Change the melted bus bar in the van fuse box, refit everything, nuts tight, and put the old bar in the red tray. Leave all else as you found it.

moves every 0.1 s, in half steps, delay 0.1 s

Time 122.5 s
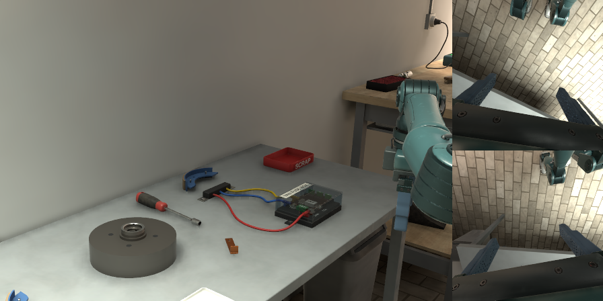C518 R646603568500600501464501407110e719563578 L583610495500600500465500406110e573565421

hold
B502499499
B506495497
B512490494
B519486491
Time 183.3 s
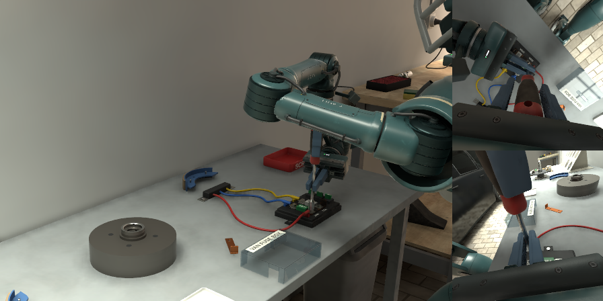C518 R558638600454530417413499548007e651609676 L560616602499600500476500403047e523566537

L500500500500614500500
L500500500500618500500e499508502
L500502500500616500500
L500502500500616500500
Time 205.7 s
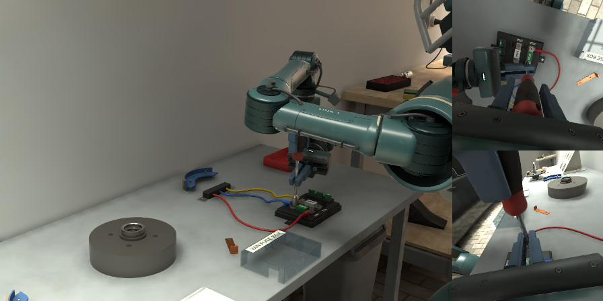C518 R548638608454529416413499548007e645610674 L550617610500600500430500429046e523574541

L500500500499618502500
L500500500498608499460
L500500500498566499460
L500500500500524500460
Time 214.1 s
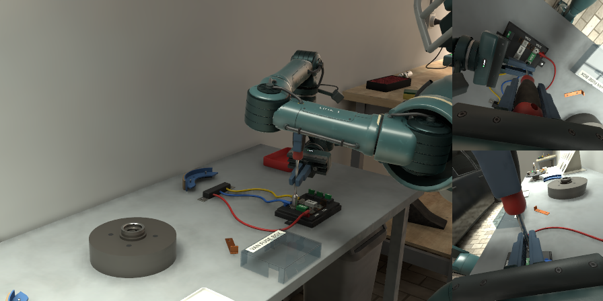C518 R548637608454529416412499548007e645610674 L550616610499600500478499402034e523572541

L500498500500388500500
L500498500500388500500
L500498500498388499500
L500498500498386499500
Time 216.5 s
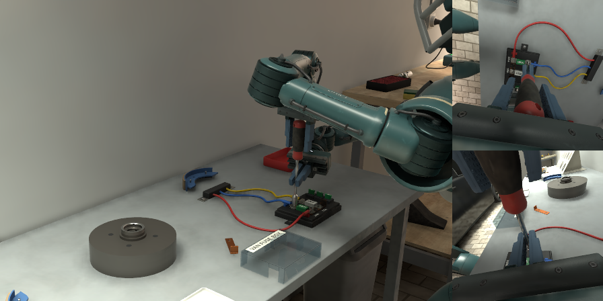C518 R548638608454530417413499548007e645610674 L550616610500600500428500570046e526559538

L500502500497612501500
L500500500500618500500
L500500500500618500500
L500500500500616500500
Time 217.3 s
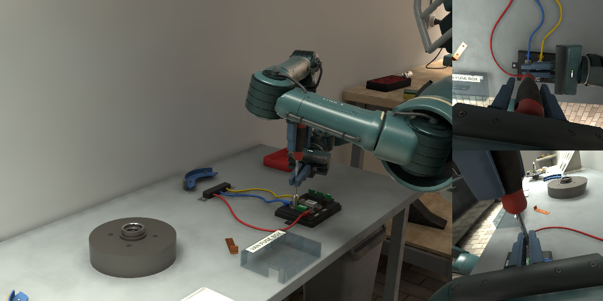C518 R548638608454529416413499548007e645610674 L550616610500600500580500560046e524565540

L500502500500616500500
L500500500500616500500
L500500500500616500500
L500500500500616500500
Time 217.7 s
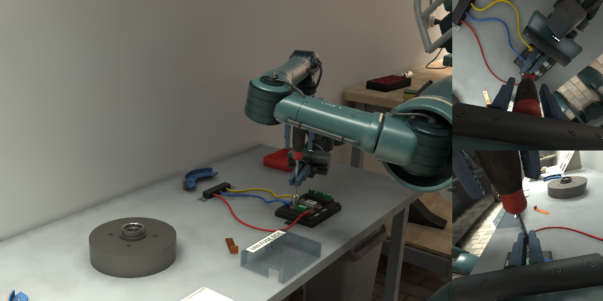C518 R548638608454529416413499548007e645610674 L550616610500600500597500476046e524568540

L500500500500618500500
L502500501498616499500
L502500501500616500500
L500500500500616500500
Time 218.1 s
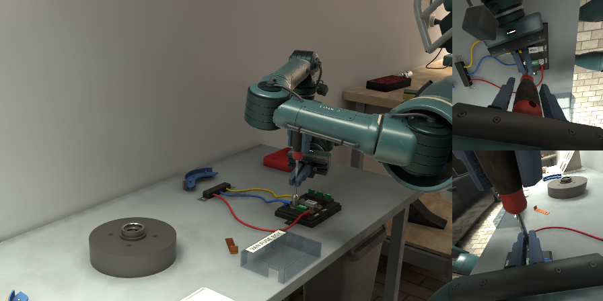C518 R548638608454530417413499548007e645610674 L550616610500600499543499410046e523571541

L500502500500616500500
L499502502500618500500e501500503
L500500500500618500500
L500498500500616500500
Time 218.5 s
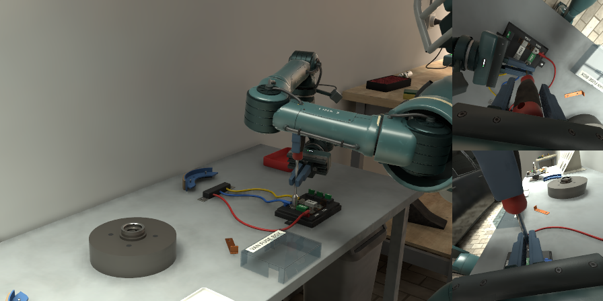C518 R548638608454529416413499548007e645610674 L550617610500600500457500410046e523573541

L500500500500616500500
L502500501499616502500
L502500501499616502500
L500500500500608500460
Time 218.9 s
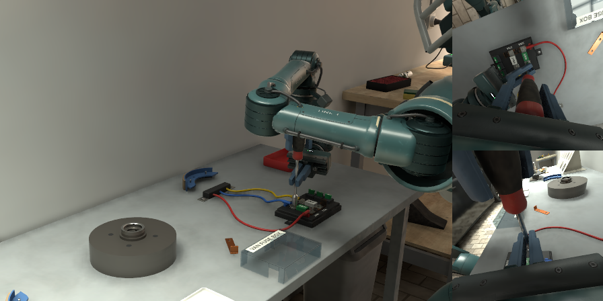C518 R548638608454529416413499548007e645610674 L550616610499600500403499476046e523575541

L498500499498568499460
L500500500500524500460
L502500501500504500466
hold
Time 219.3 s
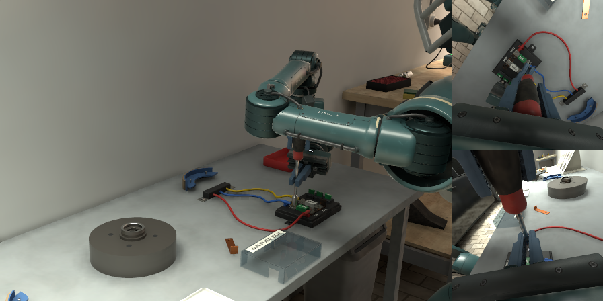C518 R548638608454530417413499548007e645610674 L550617610500600499402500517033e523576542

hold
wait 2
L500500500500476500500
L500498500500450500500
L500498500500422500500
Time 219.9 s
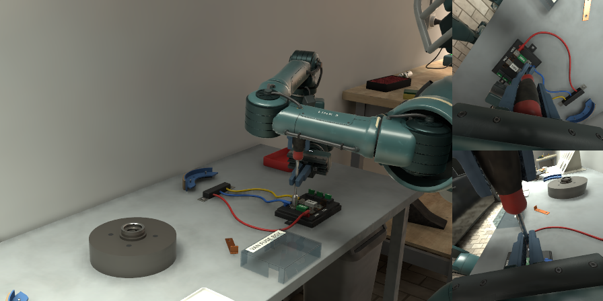C518 R548638608454529416412499548007e645610674 L550616610500600499401500510033e523575542

L500498500500400500500
L500500500500388500500
L501500498500386500500
L501500498500388500500e500486496
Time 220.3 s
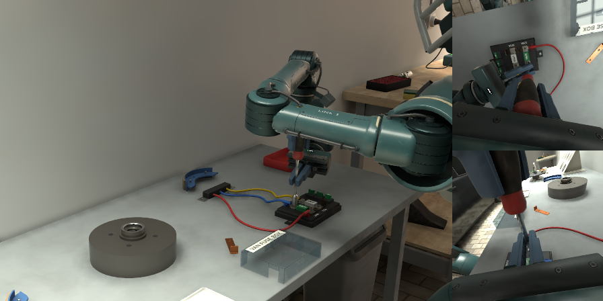C518 R548637608454529416412499548007e645610674 L550616610500600499418499443033e523575542

L501500498500388500500
L500500500500388500500
L500500500500388500500
L501498498500386500500
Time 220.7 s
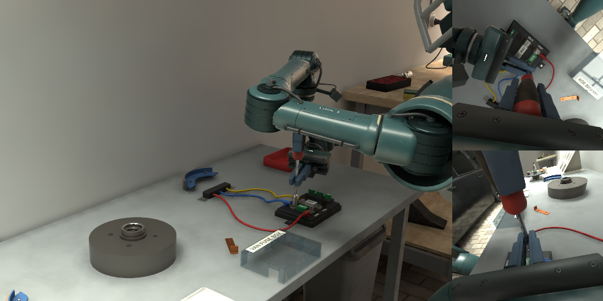C518 R548637608454529416412499548007e645610674 L550616610500600500488500401033e523572541

L501498498500388500500
L501500498498388499500
L501500498498388499500
L501500498498386499500e503484499
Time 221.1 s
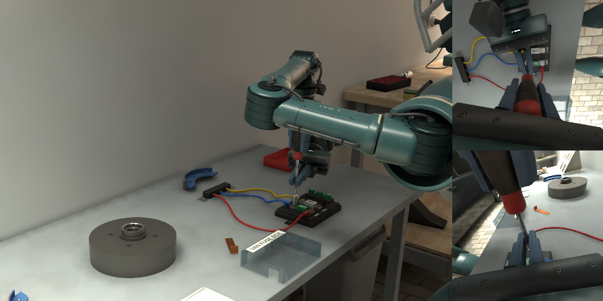C518 R548637608454529416412499548007e645610674 L550616610500600500567500426033e523571540

R500500500500500500517 L501500498498386499500
L503498499498388499500
L503498499498386499500
R503498503 L503498499498388499500
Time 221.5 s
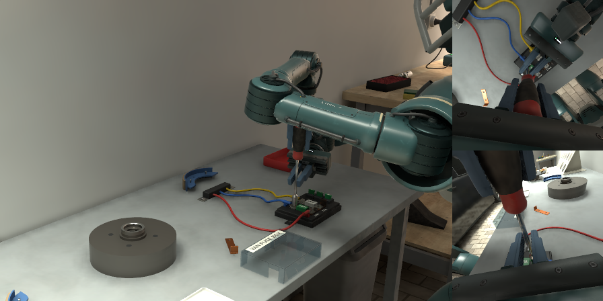C518 R548638608453529416412499548018e645610674 L550616610499600500600501502033e524568540

R506496511500500500518 L501500498501390498500
R514492524 L501500498501388498500
R519488532 L502500501499386497500
R521488538 L502500501498388499500e505482502
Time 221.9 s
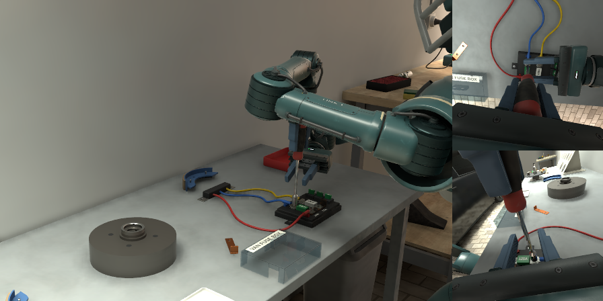C518 R550637611453529416412499548041e647609675 L550616610499600501564500577033e524565539

R522486540 L502498501500388500500
R518488530 L500498500501388498500
R510494517 L500498500501388498500
R505498509 L500500500500388500500
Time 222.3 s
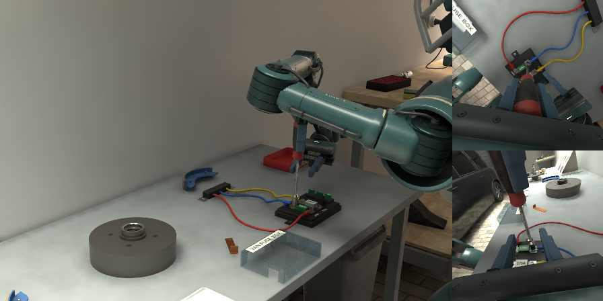C518 R554634619453529417413499549042e653607677 L550616610499600500484500599033e525562540

L500500500500394500500
L500498500500436500500
L500498500500478500500
L500500500500496500500
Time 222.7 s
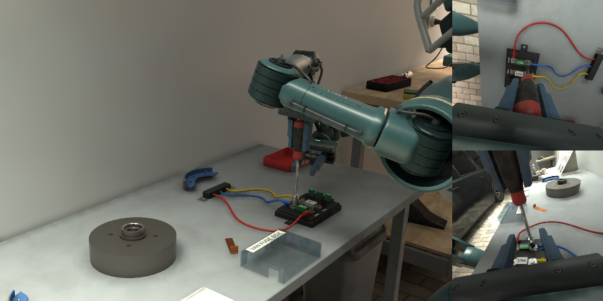C518 R555633620453529416412499548042e653607677 L550616610499600499424500565033e526559540

hold
hold
hold
R506500507
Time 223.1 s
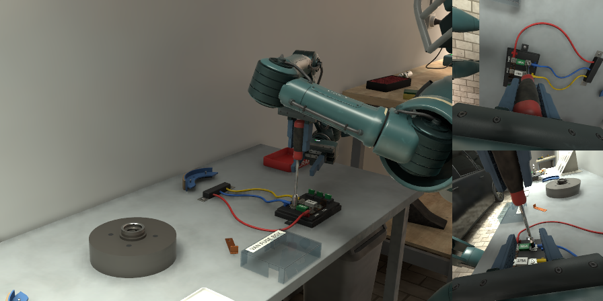C518 R555634620454529416412499548042e653607677 L550616610499600499423500564033e526559540

R514500517
R521500527
R525500533
R523500528 L500494500
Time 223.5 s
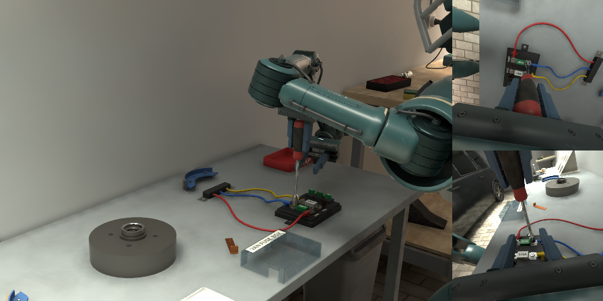C518 R558633624453529416413499548042e656607678 L550616610499600499423500564033e526559540

R517500521 L500488500
R510500511 L500482500
L500478500
L500478500
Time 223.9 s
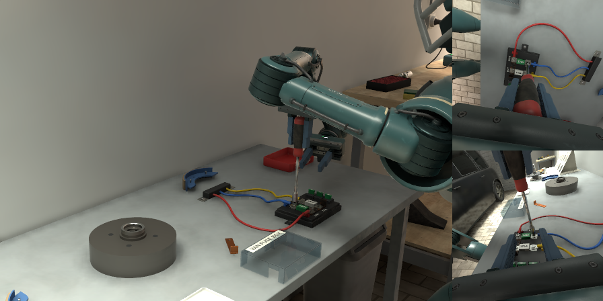C518 R561634628453529416412499548042e661606678 L550614610499600499423500564033e526558539

L500484500500508500500
L498492504499548497500
L497498507499590493500
L496502509501608492500e497518507
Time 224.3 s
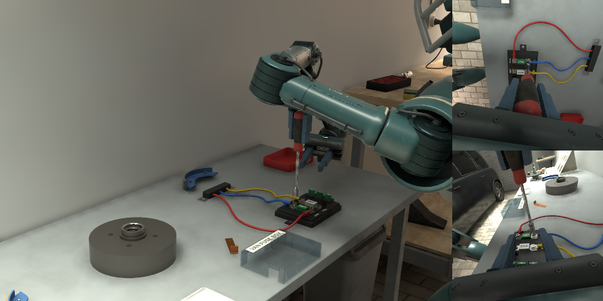C518 R561634628453529416412499548042e661606678 L549611611501600499441502581033e527558540

L497502507502610495500
L499500508504610495500
L499500508505612493500
L497500507506612492500
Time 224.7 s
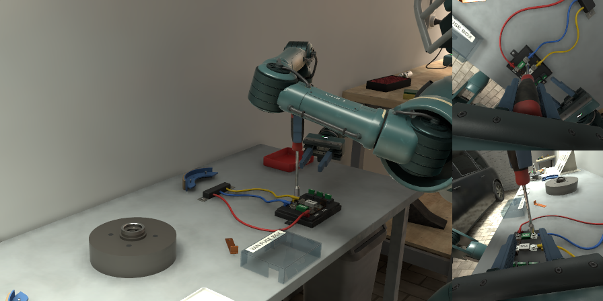C518 R561634628453529416412499548042e661606678 L549611612505600498521501598033e526562541

L497500507508612492500
L497500507510610493500
L499502508510610491500
L497502507512612492500
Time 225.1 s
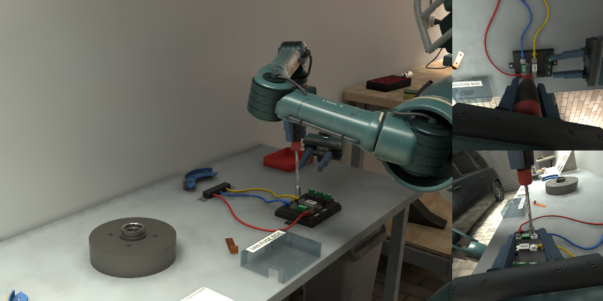C518 R561633628453529416412499548042e661606678 L548611614510600498587492549033e525567543

L497500507514610493500
L497500507515610491500
L497502507515610491500
L496502509517610492500
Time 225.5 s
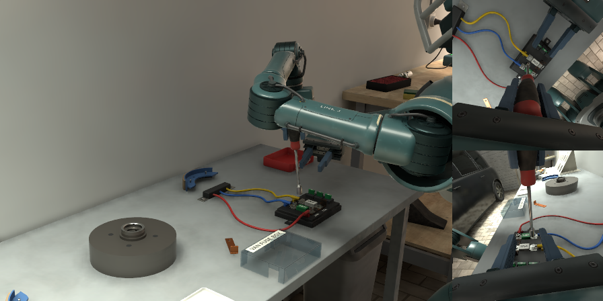C518 R561633628453529416412499548042e661606678 L547612616515599498593485467033e525572544

L498500510519610491500
L499502508519610491500
L499502508521610492500
L499502508522610490500e503500503
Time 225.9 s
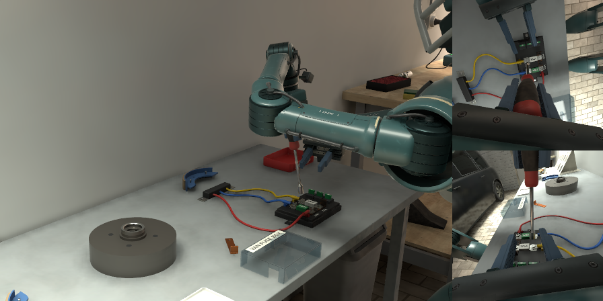C518 R561634628453529416412499548042e661606678 L547612618520598498536490407033e525576547

L497502507524608491500e502490501
L497500507526608492500e503498508
L499500508524602491500
L499502506516564494500
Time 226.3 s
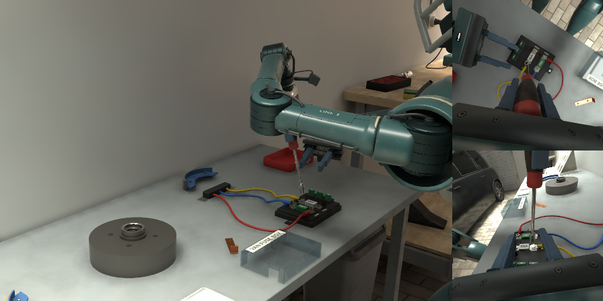C518 R561633628453529416412499548042e661606678 L546612619525597497456509410033e526576548

L499502502505522498500
hold
hold
L500502500
L500506500500502500500
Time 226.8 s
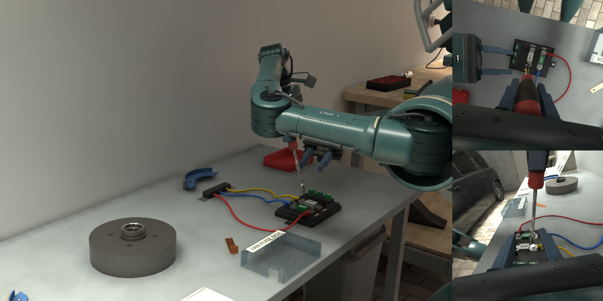C518 R561634628454529416412499548042e661606678 L546613620526596496441513421033e527578549

L500510500500506500500
L499514502500506500500
L497512501500504500500
L497508501500504500500
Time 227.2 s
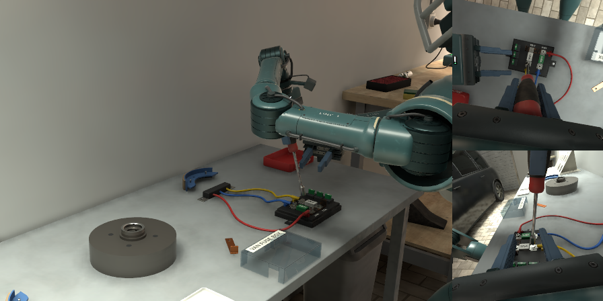C518 R561634628454529416412499548042e661606678 L546615620526596496438513422033e527579549

L500506500
L500508500
L500506500
L500504500
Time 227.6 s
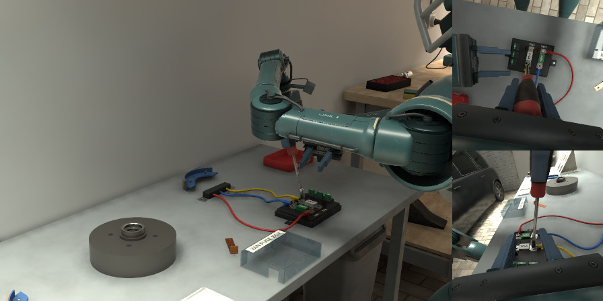C518 R561634628454529416412499548042e661606678 L546617620526596495437513424033e527580550

L500502500
R498500499 L500502500
R498502495 L504502500
R496504489 L508500497500498500500
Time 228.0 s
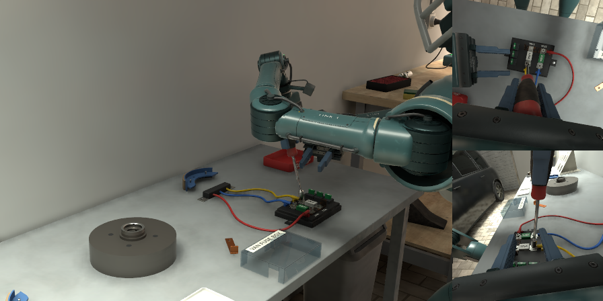C518 R561634628454529416412499548042e660606678 L546618620526596495437513424033e527580549

R490506483 L512500497497484503500
R486508476 L514498498495478507500
R486508472e481502498 L519496497502512510500
R485510469 L525494498510542511500
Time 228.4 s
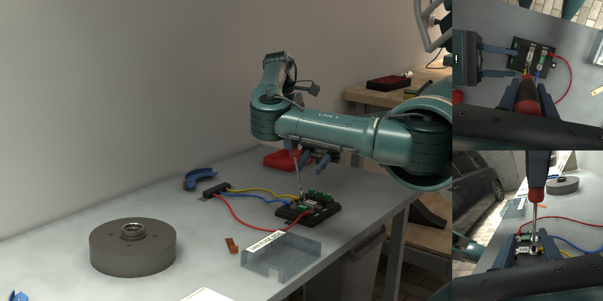C518 R559635624454529416412499548042e658608678 L548618620522597496444509418033e526579549

R484510471 L526496496504510515500
R486508472500500500482 L527496494499468517500
R491506481 L525498493502490516500
R495504487 L521498496504528515500
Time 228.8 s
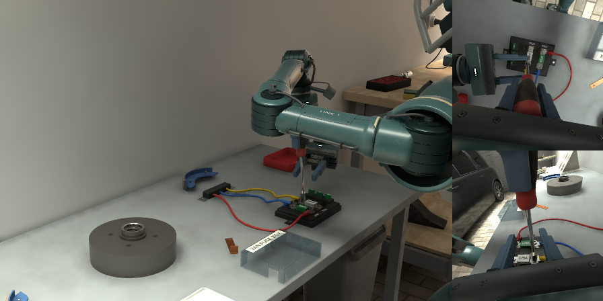C518 R556637618453529416412499548038e654609677 L553617619508600498439504421033e527577550

L513500499501520507500
R498502499500500500483 L504500500499492502500
L501500498501486498500
hold
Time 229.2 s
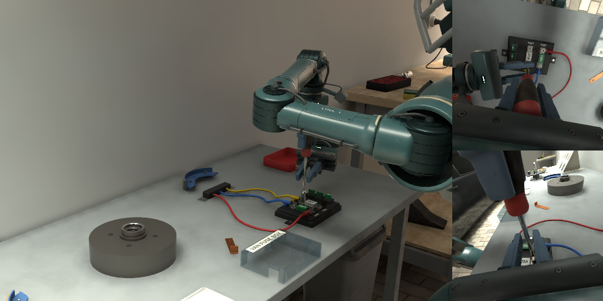C518 R555638616454529416412499548015e653609676 L556617618501600499433500426033e528575551

hold
hold
hold
L502498501498476499500
L502498501498450499500
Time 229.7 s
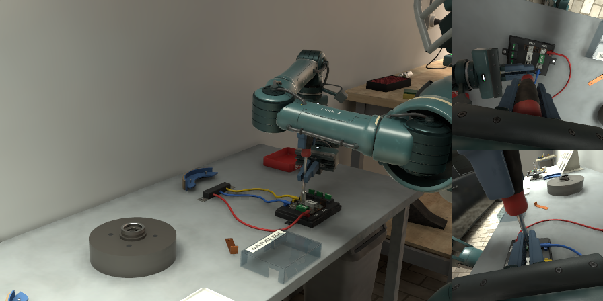C518 R555638616454529416412499548007e652609676 L556617618501600500435500424033e527575550

L500496500499424497500
L501496498501404498500
L501496498500394500500
L501498498500392500500
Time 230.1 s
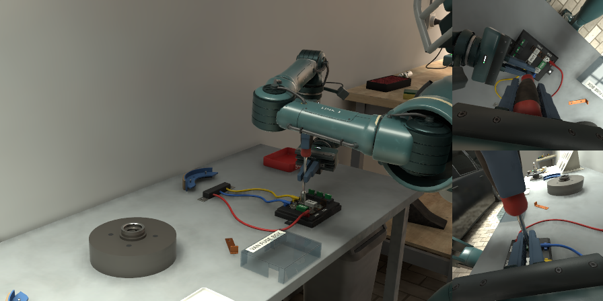C518 R555638616454529416412499548007e652609676 L556617618501600500483500401033e527574550

L501498498499392497500
L501498498498390499500
L503498499498392499500
L503498499498394499500e503482499
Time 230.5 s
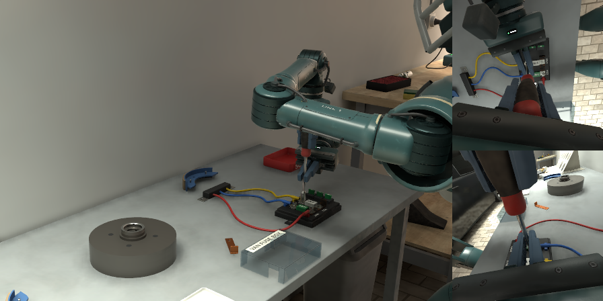C518 R555638616454529416412499548007e652609676 L556617618500600501561500421033e527573549

L501498498498392499500
L501498498498392499500
L503498499498394499500
L503498499498394499500
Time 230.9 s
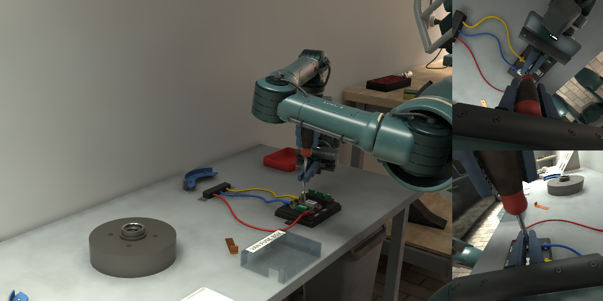C518 R555638616454529416412499548007e653609676 L556617618500600501600500490033e528570549

L503498499498392499500
L503498499498392499500
L503498499498392499500
L503500499498392499500
